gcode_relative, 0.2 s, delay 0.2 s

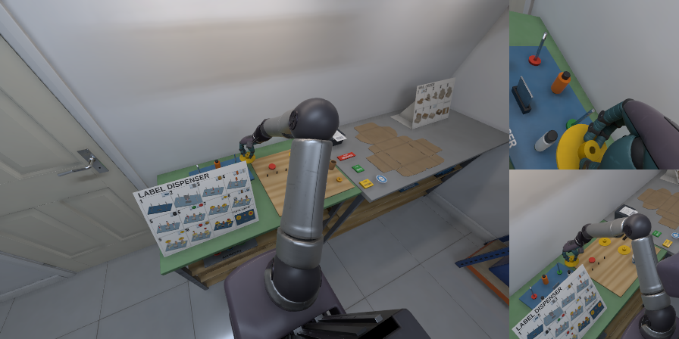R 635 -86 146, 0 0 -100, 86 51 0, 18, tips 15 29 124, 24 62 125, 6 63 125, -10 43 56, -22 42 51. Base. Camera 16 123 764, 62 -25 -75, -37 -93 0

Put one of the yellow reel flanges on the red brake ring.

G91 G1 X18.1 Y42.1 Z7.1 A0.1 B-0.2 C3.6 S3.7
